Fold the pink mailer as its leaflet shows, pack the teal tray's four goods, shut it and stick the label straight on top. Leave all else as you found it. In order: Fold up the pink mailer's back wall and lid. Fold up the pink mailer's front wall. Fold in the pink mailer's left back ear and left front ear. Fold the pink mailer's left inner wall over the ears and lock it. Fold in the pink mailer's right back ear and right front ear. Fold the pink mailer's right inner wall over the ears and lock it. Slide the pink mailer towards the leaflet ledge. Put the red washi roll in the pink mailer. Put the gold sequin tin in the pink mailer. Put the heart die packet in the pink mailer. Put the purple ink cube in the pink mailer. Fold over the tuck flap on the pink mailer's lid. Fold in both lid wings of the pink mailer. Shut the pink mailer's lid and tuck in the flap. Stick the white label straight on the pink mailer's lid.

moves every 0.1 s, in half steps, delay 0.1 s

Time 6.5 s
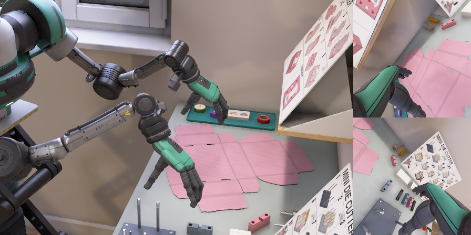C529 R494690488480596478595513472096t515488623i521606624m504606625r487607622l472604602e402666484 L517690581492596528403486521096t515512623i521394624m504394625r487393622l472396602e444682624

L500500500
B502500505
B507499517
B514497534
B521496550
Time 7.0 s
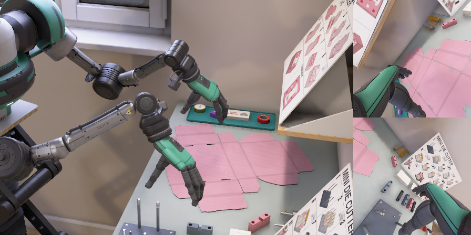C529 R496689490481596478596513474096t515488623i521606624m504606625r487607622l472604602e404666484 L517690583492596528403486519096t515512623i521394624m504394625r487393622l472396602e444682624

L504504498500500500500 B526496563
L504502499 B530496571
B531496575
B530496573
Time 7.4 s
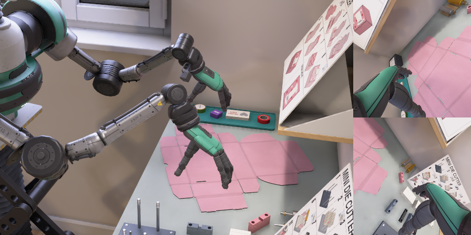C529 R516690507484596475599513489096t515488623i521606624m504606625r487607622l472604602e426666487 L522690603488596527401486503096t515512623i521394624m504394625r487393622l472396602e442682632

B527496567
B523496556
B517497542
B510498525
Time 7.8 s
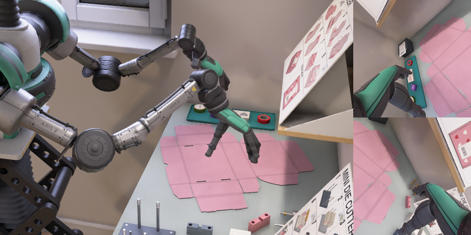C529 R535690532489596473599514508096t515488623i521606624m504606625r487607622l472604602e450666495 L523690627483596524402486485096t515512623i521394624m504394625r487393622l472396602e439682640

hold
hold
hold
hold
